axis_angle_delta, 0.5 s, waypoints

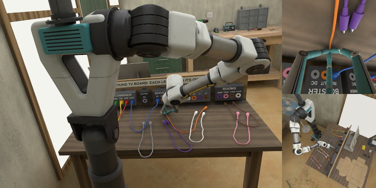R 565 -126 14, 51 28 -82, -6 96 29, 0, tips 0 -4 201, 6 6 201, -5 4 200. Base. Camera -497 -338 616, 87 29 -40, 27 -96 -11

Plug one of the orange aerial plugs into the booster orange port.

position: -2.9 -1.6 0.0; rotation: -0.73 0.49 0.48 1.0; gripper: 1.5; thumb: 0.0 -1.4 -0.3; index: 0.8 0.1 -0.4; middle: -1.0 0.5 -0.2
base: 0.0 0.0 0.0
